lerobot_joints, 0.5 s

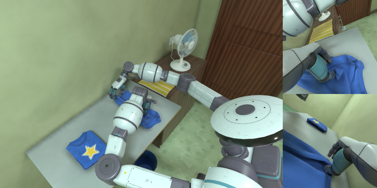R joints 115 33 -70 52 -59 71 113, 956 -176 39, 5 25 -97, 19 95 26, 36, tips 22 30 153, 30 86 154, 6 87 154. L joints 117 18 -77 98 80 -72 5, 684 -179 43, -3 13 -99, -28 95 14, 37, tips 22 -29 153, 30 -87 154, 6 -87 154. Torso joints 287. Camera 267 518 970, 40 -61 -69, -84 -54 0
{"right_j1.pos": 114.7, "right_j2.pos": 32.8, "right_j3.pos": -69.9, "right_j4.pos": 52.4, "right_j5.pos": -59.3, "right_j6.pos": 71.4, "right_j7.pos": 112.7, "right_grip.pos": 30, "right_thumb_x.pos": 21.6, "right_thumb_y.pos": 30.0, "right_thumb_z.pos": 152.9, "right_index_x.pos": 29.9, "right_index_y.pos": 86.1, "right_index_z.pos": 154.5, "right_middle_x.pos": 6.1, "right_middle_y.pos": 86.7, "right_middle_z.pos": 154.3, "left_j1.pos": 116.9, "left_j2.pos": 18.1, "left_j3.pos": -77.3, "left_j4.pos": 98.4, "left_j5.pos": 80.0, "left_j6.pos": -71.9, "left_j7.pos": 5.1, "left_grip.pos": 31, "left_thumb_x.pos": 21.7, "left_thumb_y.pos": -29.2, "left_thumb_z.pos": 153.1, "left_index_x.pos": 29.8, "left_index_y.pos": -86.6, "left_index_z.pos": 154.3, "left_middle_x.pos": 5.7, "left_middle_y.pos": -86.6, "left_middle_z.pos": 154.3, "t1.pos": 286.7}

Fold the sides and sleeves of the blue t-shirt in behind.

{"right_j1.pos": 116.6, "right_j2.pos": 32.5, "right_j3.pos": -71.8, "right_j4.pos": 52.5, "right_j5.pos": -61.5, "right_j6.pos": 72.6, "right_j7.pos": 114.8, "right_grip.pos": 30, "right_thumb_x.pos": 21.4, "right_thumb_y.pos": 29.5, "right_thumb_z.pos": 153.0, "right_index_x.pos": 30.0, "right_index_y.pos": 86.6, "right_index_z.pos": 154.6, "right_middle_x.pos": 6.3, "right_middle_y.pos": 86.8, "right_middle_z.pos": 153.9, "left_j1.pos": 112.8, "left_j2.pos": 22.0, "left_j3.pos": -74.5, "left_j4.pos": 102.5, "left_j5.pos": 79.1, "left_j6.pos": -64.2, "left_j7.pos": 1.7, "left_grip.pos": 31, "left_thumb_x.pos": 21.7, "left_thumb_y.pos": -29.3, "left_thumb_z.pos": 153.1, "left_index_x.pos": 29.7, "left_index_y.pos": -86.5, "left_index_z.pos": 154.3, "left_middle_x.pos": 5.8, "left_middle_y.pos": -86.6, "left_middle_z.pos": 154.2, "t1.pos": 286.8}
